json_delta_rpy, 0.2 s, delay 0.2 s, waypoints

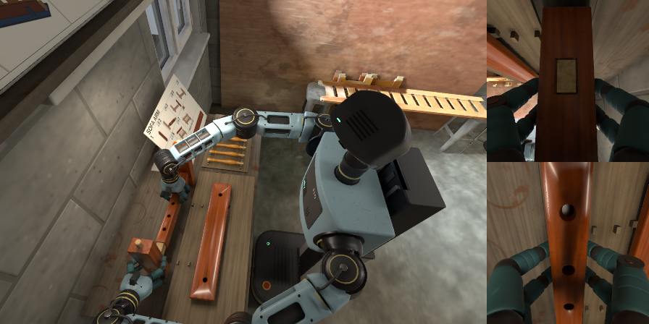R 593 -47 896, -1 4 -100, -100 1 1, 25, tips 18 -20 130, 19 21 131, -19 21 130, -19 -20 130. L 596 216 930, -2 -81 -59, 100 -3 1, 53, tips 19 33 130, 19 -36 131, -19 -36 131, -19 34 131. Base. Camera 323 381 1742, 2 -60 -80, -99 -10 5

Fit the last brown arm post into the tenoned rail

{"right": {"position": {"x": -0.5, "y": 0.1, "z": 1.9}, "rotation": {"roll": 0.2, "pitch": 0.1, "yaw": 0.1}, "grip": 0.09, "thumb": {"thumb_x": 0.0, "thumb_y": 23.0, "thumb_z": -10.0}, "index": {"index_x": 0.0, "index_y": -38.0, "index_z": -22.0}, "middle": {"middle_x": 0.0, "middle_y": -36.4, "middle_z": -20.5}, "ring": {"ring_x": 0.0, "ring_y": 34.6, "ring_z": -19.3}}, "left": {"position": {"x": -0.5, "y": -20.1, "z": 0.4}, "rotation": {"roll": -0.2, "pitch": 0.2, "yaw": 0.6}, "grip": 0.35, "thumb": {"thumb_x": -0.1, "thumb_y": -24.1, "thumb_z": -6.1}, "index": {"index_x": 0.0, "index_y": 40.9, "index_z": -14.7}, "middle": {"middle_x": 0.0, "middle_y": 34.2, "middle_z": -9.7}, "ring": {"ring_x": 0.0, "ring_y": -36.8, "ring_z": -13.0}}, "base": {"forward": 0.1, "left": -0.4, "turn_left": 0.0}}
